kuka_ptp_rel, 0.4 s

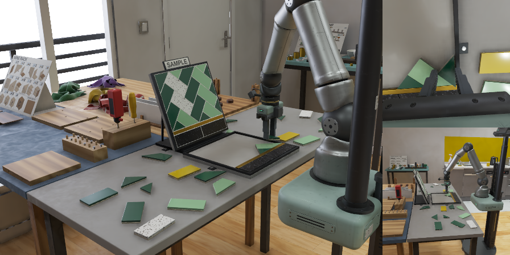R joints 13 22 -17 125 12 34 -38, 394 -192 51, 0 0 -100, -2 -100 0, 34. Torso joints 522. Base. Camera -408 1122 581, 64 -70 -31, -74 -67 -3

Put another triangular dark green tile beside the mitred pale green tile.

PTP_REL {A1 0.27, A2 0.77, A3 0.27, A4 0.10, A5 0.44, A6 -0.88, A7 -0.12}
GRIP(23.9)
